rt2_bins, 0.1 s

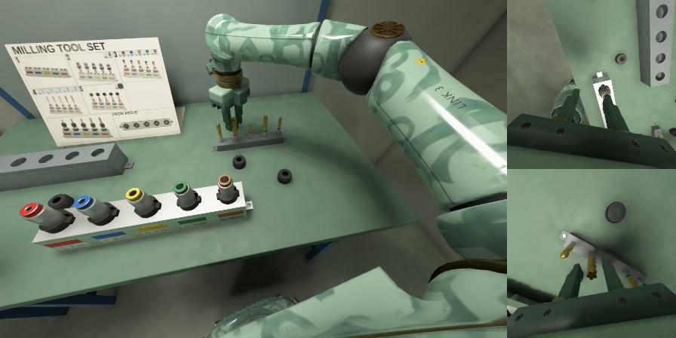R 634 -109 98, -1 0 -100, 57 -82 0, 37. L 431 394 248, 1 0 -100, 81 -59 0, 43. Base. Camera 195 -24 420, 59 -20 -78, -32 -95 0

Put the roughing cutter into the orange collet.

0 128 128 121 128 128 128 169 128 128 128 128 128 128 154 128 128 128
